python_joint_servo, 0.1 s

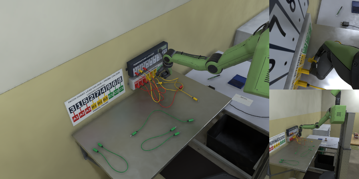R joints 38 10 49 -71 122, 669 -279 73, 57 36 -74, -32 -74 -60, 1, tips 19 35 106, 18 57 108, 7 45 61, -10 44 55. Torso joints 919. Base. Camera 107 834 1030, 43 -63 -65, -86 -51 -8
arm.servo_j([0.661, 0.171, 0.864, -1.244, 2.130])
arm.gripper.move(0.001)
arm.move_thumb(0.019, 0.035, 0.106)
arm.move_index(0.018, 0.057, 0.108)
arm.move_middle(0.007, 0.045, 0.061)
arm.move_ring(-0.010, 0.044, 0.055)
torso.move(0.919)
base.move(0.000, 0.000, 0.000)

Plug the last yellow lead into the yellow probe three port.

arm.servo_j([0.675, 0.171, 0.837, -1.233, 2.127])
arm.gripper.move(0.000)
arm.move_thumb(0.019, 0.046, 0.101)
arm.move_index(0.020, 0.045, 0.101)
arm.move_middle(0.007, 0.045, 0.062)
arm.move_ring(-0.010, 0.043, 0.055)
